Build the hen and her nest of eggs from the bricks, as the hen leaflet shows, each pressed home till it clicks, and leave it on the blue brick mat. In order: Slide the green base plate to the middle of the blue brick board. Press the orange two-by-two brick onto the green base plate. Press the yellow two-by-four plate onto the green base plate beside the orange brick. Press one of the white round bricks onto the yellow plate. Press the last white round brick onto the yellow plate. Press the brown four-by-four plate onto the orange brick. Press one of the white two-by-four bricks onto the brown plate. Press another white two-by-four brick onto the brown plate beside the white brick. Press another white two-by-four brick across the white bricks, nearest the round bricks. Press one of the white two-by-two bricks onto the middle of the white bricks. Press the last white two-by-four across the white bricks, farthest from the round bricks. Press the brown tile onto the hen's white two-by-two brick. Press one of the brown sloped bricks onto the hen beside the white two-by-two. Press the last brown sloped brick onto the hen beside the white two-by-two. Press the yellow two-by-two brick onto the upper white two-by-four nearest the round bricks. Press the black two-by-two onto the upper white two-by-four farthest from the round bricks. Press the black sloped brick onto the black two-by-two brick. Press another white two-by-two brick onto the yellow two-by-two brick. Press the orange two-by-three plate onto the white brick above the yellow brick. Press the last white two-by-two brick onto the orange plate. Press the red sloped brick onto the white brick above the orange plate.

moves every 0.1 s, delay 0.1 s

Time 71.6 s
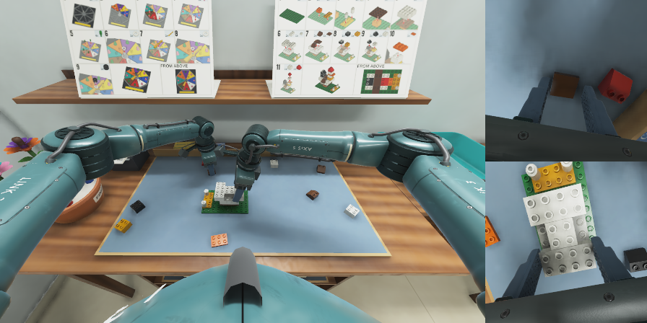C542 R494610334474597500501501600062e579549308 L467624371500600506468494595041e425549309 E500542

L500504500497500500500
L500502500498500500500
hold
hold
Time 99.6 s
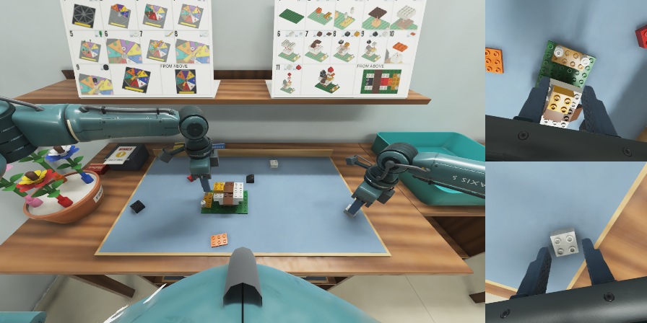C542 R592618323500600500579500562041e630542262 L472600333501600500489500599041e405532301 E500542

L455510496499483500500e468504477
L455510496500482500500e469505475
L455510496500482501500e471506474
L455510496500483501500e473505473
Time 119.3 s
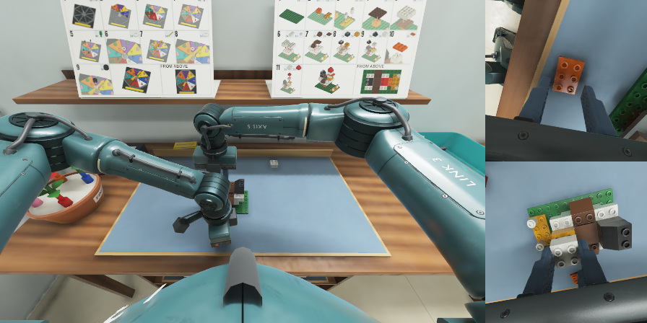C542 R481599333499600501600501499030e554536312 L485621300500600500481500598041e415540306 E500542

R500501501
R499502502501501501500
R499503501
R500504500500500500500
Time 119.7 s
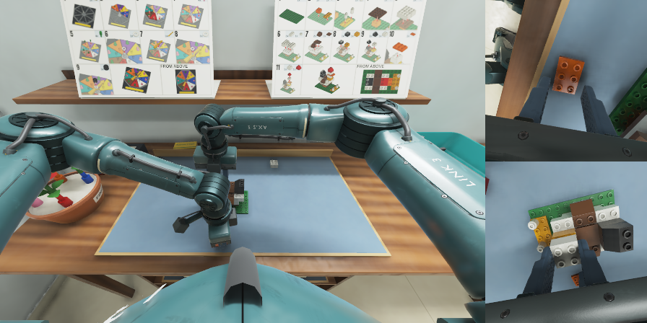C542 R481599334498600501600502498030e554536311 L485621300500600500481500598041e415540306 E500542

R500506500
R500508500
R501510500499500498500
R502511500498500496500
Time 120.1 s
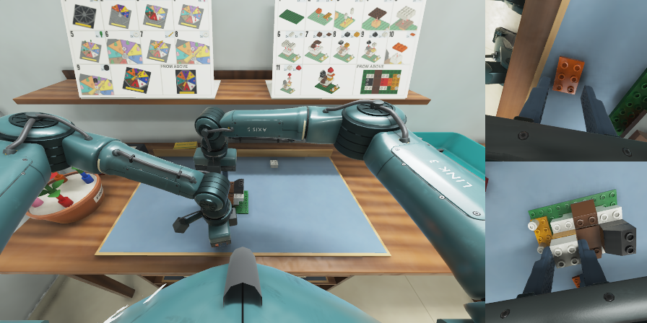C542 R481601334498600501600502498030e554537312 L485621300500600500481500598041e415540306 E500542

R502511500
hold
hold
R501505500 L500504500
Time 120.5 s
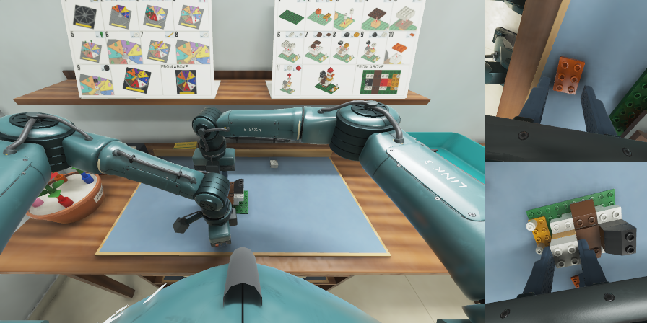C542 R481601334501600500600499498030e551538312 L485621300500600500481500598041e415540307 E500542

R501501500 L499508500
R500500500 L499510501
L499509500
L499506499
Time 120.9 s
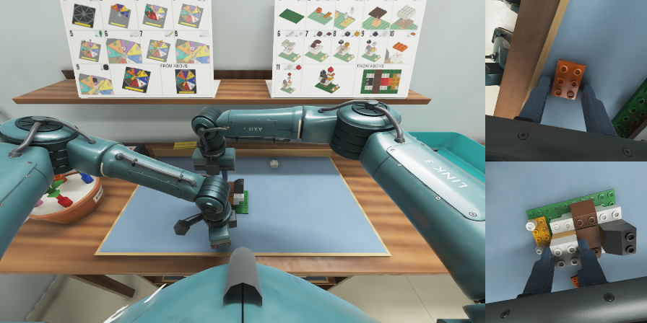C542 R481601334501600500600499498030e551537311 L485624300500600500481500598041e415542306 E500542

L499502500
hold
R500500500500500500511 L500500500500501500460
hold
hold
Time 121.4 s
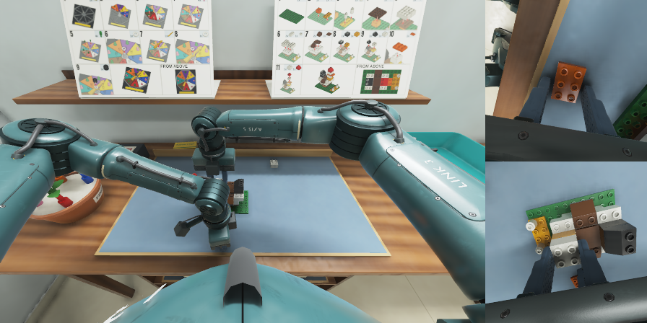C542 R481601334501600500600499498031e551537311 L485626300500600500481500598037e415543306 E500542

hold
R500498500 L500499500
R500491500 L500491500
R502483502 L500481501
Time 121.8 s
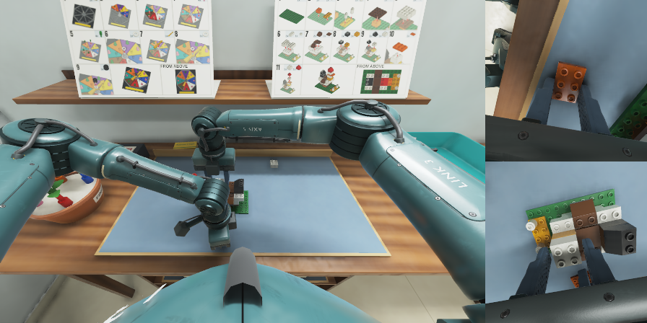C542 R481601334501600500600499498041e551537311 L485625300500600500482500598031e415543306 E500542

R511479510502500500500 L500470501
R521481519504500500500 L500462503
R528494526506500500500 L499461511500502500500e495474496
R533509530507500500500 L498464519500503500500
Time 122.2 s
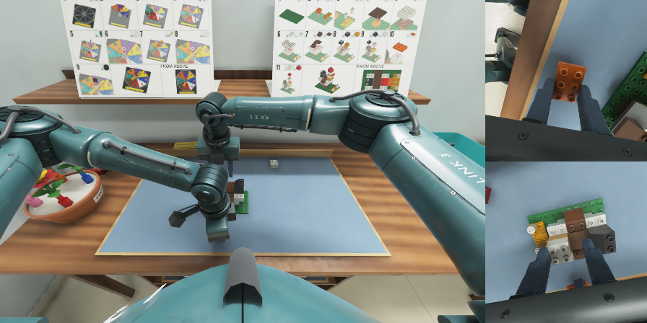C542 R485593338501600503600499498041e556533311 L485613300500600500482500598031e413536305 E500542

R535518531507499500500 L497470529500505500500
R534519530506499500500 L497476536500506500500
R533517531507500500500 L496481541500507500500
R534517531507500500500 L495486542501508500500
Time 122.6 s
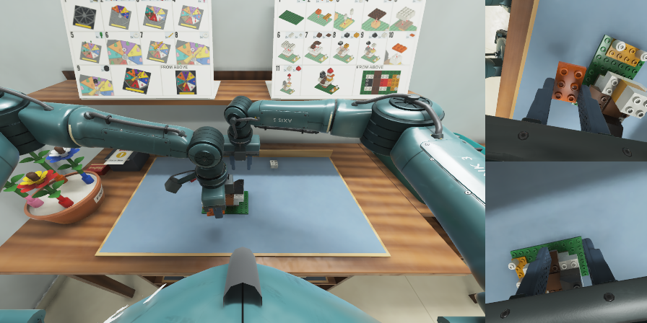C542 R500599352501599513600500499041e566535311 L483600312501600500489500599031e410529303 E500542

R534517531507500500500 L496490540501507500500
R534517531507500500500 L496493535501506500500
R534518531507499500500 L497499525501505500500
R534517531507499500500 L499504515
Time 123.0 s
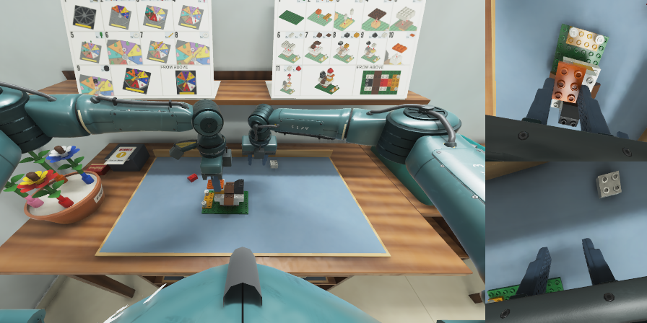C542 R515607366500597523600500499041e575539310 L481595330501600500500500600031e411529304 E500542

R534517530507500500500 L500505507
R532516528506500500500 L500504502
R523514521505499500500
R513511513
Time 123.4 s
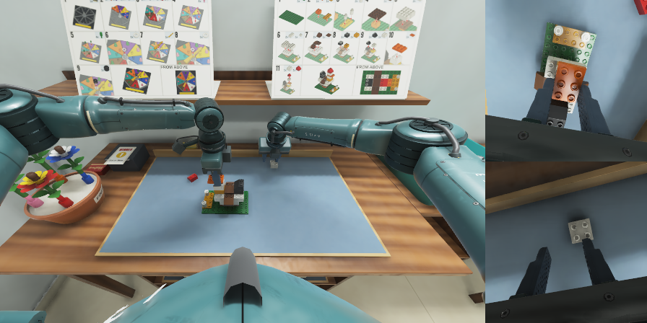C542 R528614378500595532600500499041e580544308 L481596334501600501502499600031e412530304 E500542

R506507505502500500500
R501502501
hold
hold
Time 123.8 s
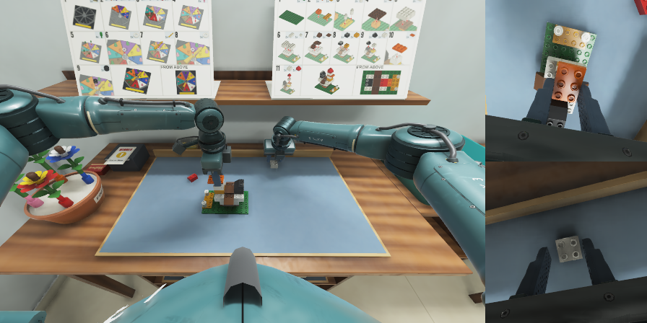C542 R534618382500593536600500500041e581547308 L481597334501600501502499600031e412530304 E500542

hold
hold
R499500500
hold
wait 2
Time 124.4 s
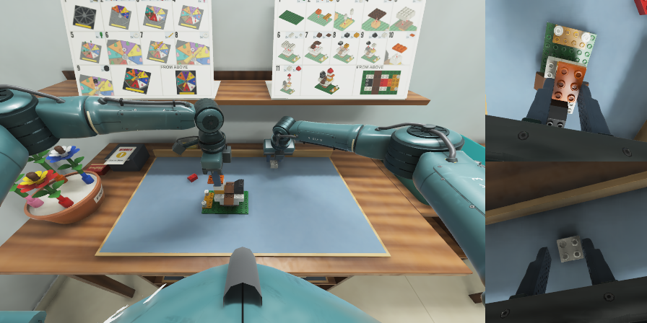C542 R533618383500593536600500500041e581547308 L481597334501600501502499600031e412530304 E500542

L500502499500501501500
L500503498e502497500
L500504499
R500499500 L500504500
L500506500
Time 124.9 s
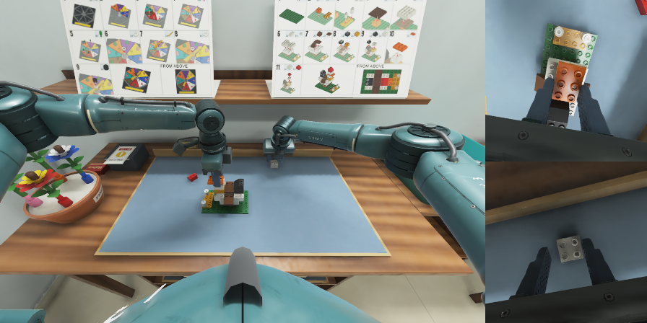C542 R533617383500593536600500500041e581546308 L481597333500600501503499600031e413529305 E500542

L500508500
L501510500499500500500
L501512500498499499500
hold
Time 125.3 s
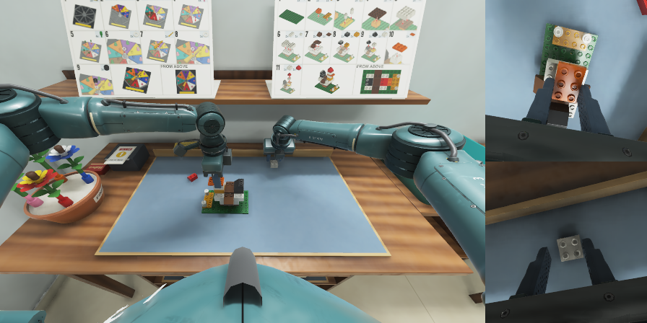C542 R533617383500593536600500500041e581546308 L481599334500600501502499600031e413530305 E500542

L501510500499500500500
hold
hold
R501503501498500500500 L500505500
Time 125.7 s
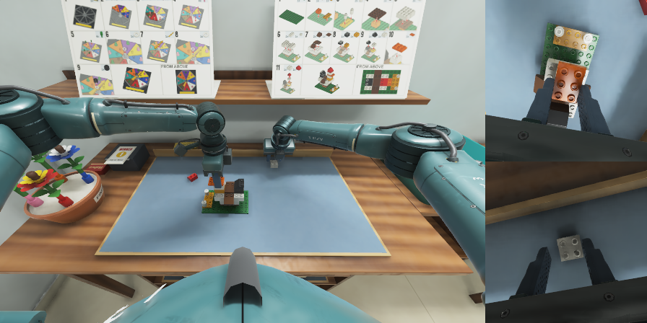C542 R533617383500593536600500500041e581546308 L481599334500600500502500600031e413530305 E500542

R502505501496500500500 L500501500
R502508501495501500500 L500500500
R502511500494501500500
R501512500495500500500
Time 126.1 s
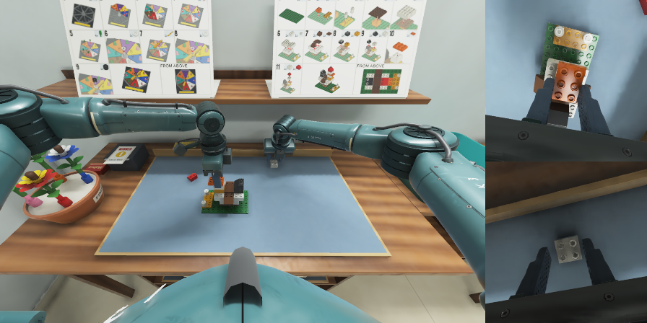C542 R534619383500595531600500499041e579547308 L481598334500600499502501600031e413530305 E500542

R501511499496500500500
hold
R500502500
hold
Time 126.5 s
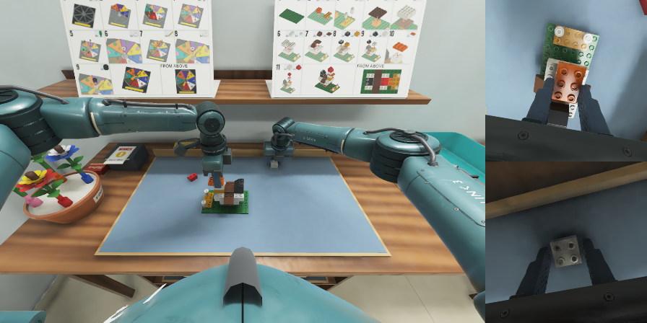C542 R534623382500597525600500499041e576550309 L481599334500600499502501600031e413530305 E500542

R500500500500500499460 L500500499500500500510
R500500500
hold
hold
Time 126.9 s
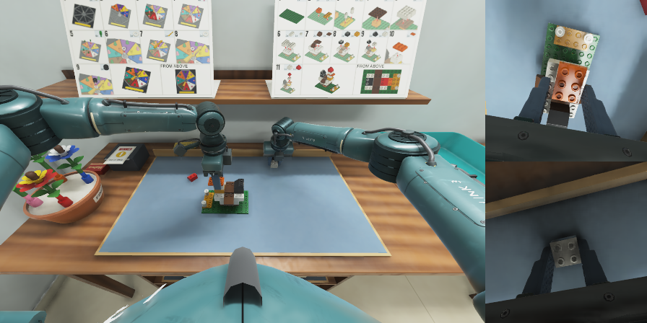C542 R534623382501597526600499499031e575550309 L481599333500600499502501600041e413530305 E500542

hold
hold
R500496500502500500500 L498495502500501500500
R500487500505500501500 L496487504500503500500
R494478495506500501500 L489484509500507500500
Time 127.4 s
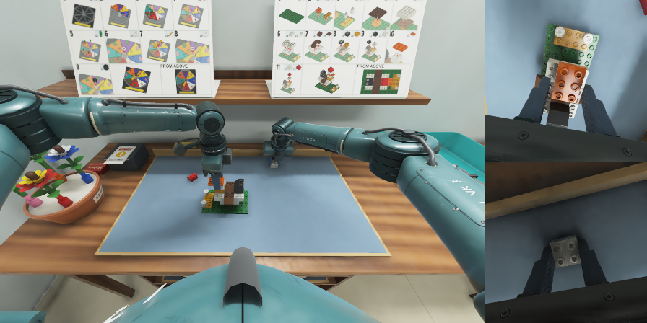C542 R534623382501596527600499499030e576550309 L481598334500600499503501600041e413530305 E500542

R483472485505500500500e510478499 L480486517500513501500
R473473476503500499500 L474490523501517500500
R468477471500500500500 L472495524501518500500
R466481469 L472503524500518500500
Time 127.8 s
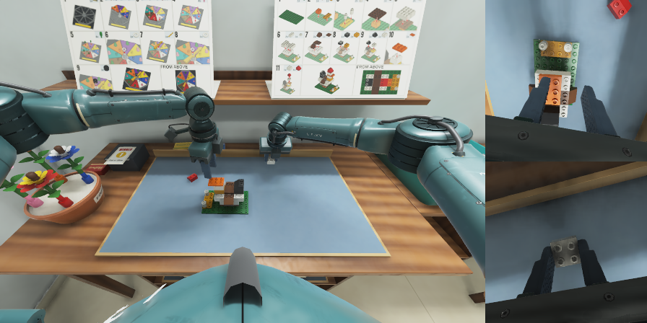C542 R527612376501594534600500499030e581542308 L473592341500600500520500598041e409529303 E500542

R465481469498500500500 L472512524500518501500
R464480469497501500500 L472523523500517501500e496511499
R464481468497501500500 L473533522500517500500e497516500
R464481468498500500500 L475539522501516500500e499519501
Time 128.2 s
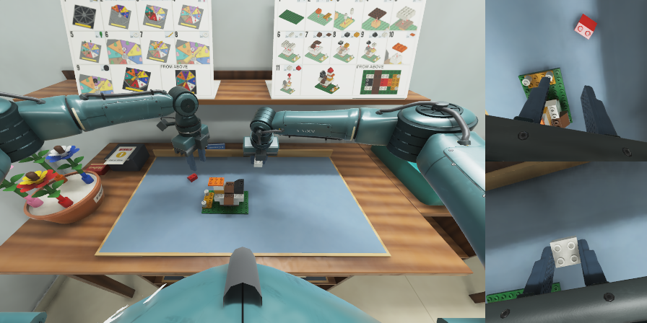C542 R512603363501595532600500499030e576536309 L461597351500600499546501589041e406532302 E500542

R464481469498500500500 L476541521501515500500
R465481469497500500500e477486502 L481536517501513500500
R465480469497500500500 L487527512501509500500
R464481468498500501500 L493516506501505500500
